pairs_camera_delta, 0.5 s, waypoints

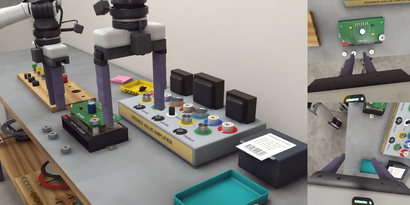R -38 16 706, 3 93 37, 82 -23 52, 108. L -268 -1 986, 4 93 36, 61 26 -75, 35. Camera 1288, -3 -93 -36

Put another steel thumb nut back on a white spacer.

R: position x=+0 y=+0 z=+0 rotation rx=-0.1 ry=+0.0 rz=+0.0 | L: position x=-31 y=+59 z=+38 rotation rx=-1.9 ry=-56.5 rz=-21.7
